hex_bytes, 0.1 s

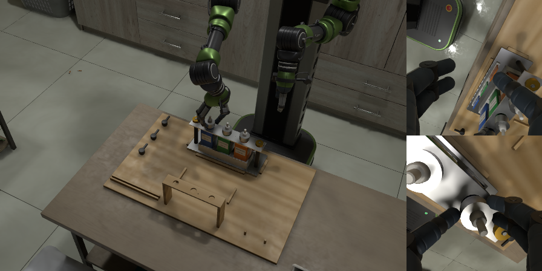R 41 1134 1127, -17 98 -6, -92 -18 -36, 32, tips 0 -25 144, 12 22 146, -12 27 148. L 281 1044 1140, 2 99 14, -16 14 -98, 43, tips 0 31 146, 12 -30 147, -12 -30 147. Base. Camera 1298, 1 73 68, 100 -1 0

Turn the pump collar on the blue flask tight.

7FA80F7BB800800800A778008008008008168028007FB7F3800800800800800800A918008008008008008008008008007FF7FF7FD
